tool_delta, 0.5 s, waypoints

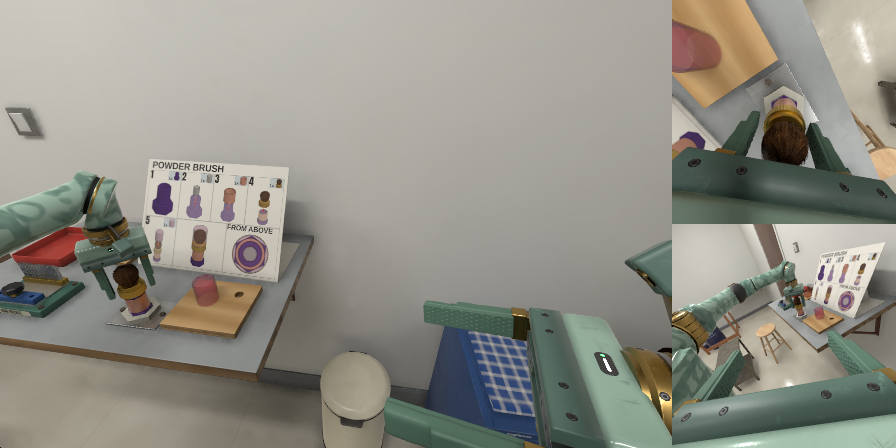R 71 200 151, -88 21 43, 46 14 88, 110. L -438 408 477, 0 100 -1, -80 0 -60, 62. Base. Camera 1341, 0 48 88, 100 0 0

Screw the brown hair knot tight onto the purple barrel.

R500500500 L501500501499499428500 B500500500
